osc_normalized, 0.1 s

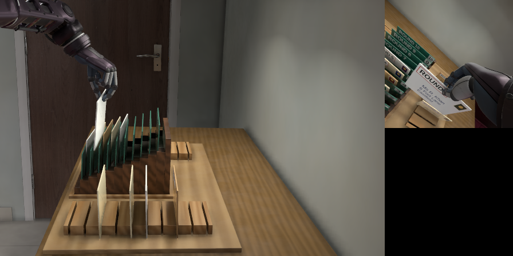R 466 -143 297, 0 0 -100, 100 0 0, 0, tips 12 34 104, 20 45 105, 5 45 105, -8 34 49, -18 34 44. Base. Camera 574 -1237 521, 10 96 -26, 100 -9 4

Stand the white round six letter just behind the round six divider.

[0.044, 0.127, 0.067, -0.002, -0.004, 0.006, 1.00, 0.000, 0.000, 0.000, 0.000, 0.000, 0.000, 0.000, 0.000, 0.000, 0.000, 0.000, 0.000, 0.000, 0.000, 0.000, 0.000, 0.000, 0.000]
